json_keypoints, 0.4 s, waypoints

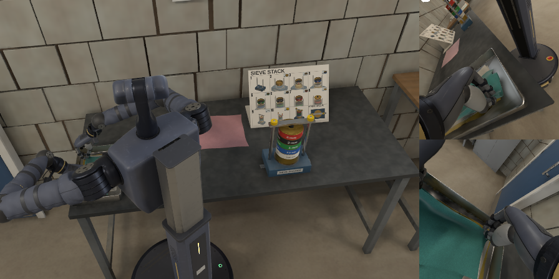R 563 77 46, 1 1 -100, 57 82 1, 0, tips 17 44 122, 24 56 126, 5 51 124, -10 43 56, -22 41 51. L 392 183 46, -1 -2 -100, 56 83 -3, 0, tips 15 -28 123, 20 -44 123, 5 -42 123, -10 -43 56, -22 -42 51. Base. Camera -784 448 1324, 55 -47 -69, -67 -74 -3
{"right": {"points": [562.5, 75.7, 165.5, 557.8, 68.9, 45.4, 569.1, 85.4, 45.7], "thumb": [17.5, 43.9, 122.2], "index": [23.9, 55.7, 125.6], "middle": [4.7, 51.2, 123.7], "ring": [-10.1, 43.4, 55.7], "little": [-21.8, 41.5, 50.8]}, "left": {"points": [393.6, 185.4, 166.1, 397.6, 191.1, 45.8, 386.3, 174.6, 46.4], "thumb": [14.8, -28.4, 123.3], "index": [20.2, -43.8, 123.2], "middle": [4.9, -42.4, 123.1], "ring": [-10.5, -42.8, 55.8], "little": [-22.0, -41.8, 51.0]}, "base": [0.0, 0.0, 0.000]}

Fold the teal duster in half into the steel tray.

{"right": {"points": [565.1, 78.9, 160.5, 560.7, 73.4, 40.3, 572.1, 89.8, 40.8], "thumb": [17.6, 59.8, 115.1], "index": [20.9, 45.3, 121.0], "middle": [5.1, 45.5, 120.5], "ring": [-10.4, 43.1, 55.6], "little": [-21.4, 41.5, 50.8]}, "left": {"points": [396.4, 190.1, 160.5, 400.6, 196.0, 40.3, 389.3, 179.4, 40.8], "thumb": [16.7, -47.1, 117.4], "index": [19.5, -35.7, 119.3], "middle": [4.2, -36.2, 119.4], "ring": [-10.7, -43.2, 55.5], "little": [-21.6, -41.8, 51.1]}}
